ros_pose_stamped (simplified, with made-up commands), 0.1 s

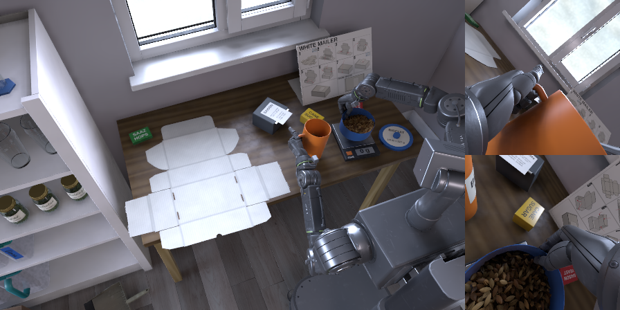R 638 -188 87, -25 -6 -97, 91 34 -25, 0, tips 14 33 104, 18 44 106, 4 43 105, -10 39 102, -24 40 92. L 593 35 132, 68 -72 12, -72 -69 -7, 0, tips 45 -84 65, 19 -38 47, 4 -37 44, -10 -35 39, -24 -36 47. Base. Camera -175 559 1261, 55 -16 -82, -33 -94 -3
right_pose: {position: {x: 0.6377, y: -0.1876, z: 0.0865}, orientation: {x: -0.566, y: -0.814, z: 0.096, w: 0.085}}
right_gripper: {position: 0.0000}
right_thumb: {thumb_x: 0.0137, thumb_y: 0.0330, thumb_z: 0.1042}
right_index: {index_x: 0.0179, index_y: 0.0443, index_z: 0.1059}
right_middle: {middle_x: 0.0036, middle_y: 0.0428, middle_z: 0.1047}
right_ring: {ring_x: -0.0098, ring_y: 0.0389, ring_z: 0.1021}
right_little: {little_x: -0.0236, little_y: 0.0404, little_z: 0.0921}
left_pose: {position: {x: 0.5930, y: 0.0348, z: 0.1317}, orientation: {x: 0.597, y: -0.284, z: 0.698, w: 0.274}}
left_gripper: {position: 0.0000}
left_thumb: {thumb_x: 0.0453, thumb_y: -0.0837, thumb_z: 0.0654}
left_index: {index_x: 0.0191, index_y: -0.0380, index_z: 0.0469}
left_middle: {middle_x: 0.0042, middle_y: -0.0370, middle_z: 0.0441}
left_ring: {ring_x: -0.0105, ring_y: -0.0353, ring_z: 0.0395}
left_little: {little_x: -0.0240, little_y: -0.0363, little_z: 0.0466}
base: {forward: 0.0000, left: 0.0000, turn_left: 0.000}

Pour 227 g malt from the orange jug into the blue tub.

right_pose: {position: {x: 0.6374, y: -0.1874, z: 0.0876}, orientation: {x: -0.566, y: -0.814, z: 0.099, w: 0.087}}
right_gripper: {position: 0.0003}
right_thumb: {thumb_x: 0.0158, thumb_y: 0.0611, thumb_z: 0.0898}
right_index: {index_x: 0.0163, index_y: 0.0257, index_z: 0.0968}
right_middle: {middle_x: 0.0044, middle_y: 0.0361, middle_z: 0.1004}
right_ring: {ring_x: -0.0093, ring_y: 0.0361, ring_z: 0.1007}
left_pose: {position: {x: 0.5927, y: 0.0349, z: 0.1324}, orientation: {x: 0.598, y: -0.283, z: 0.698, w: 0.275}}
left_thumb: {thumb_x: 0.0459, thumb_y: -0.0838, thumb_z: 0.0654}
left_index: {index_x: 0.0196, index_y: -0.0391, index_z: 0.0474}
left_middle: {middle_x: 0.0041, middle_y: -0.0391, middle_z: 0.0449}
left_ring: {ring_x: -0.0106, ring_y: -0.0367, ring_z: 0.0394}
left_little: {little_x: -0.0241, little_y: -0.0367, little_z: 0.0468}
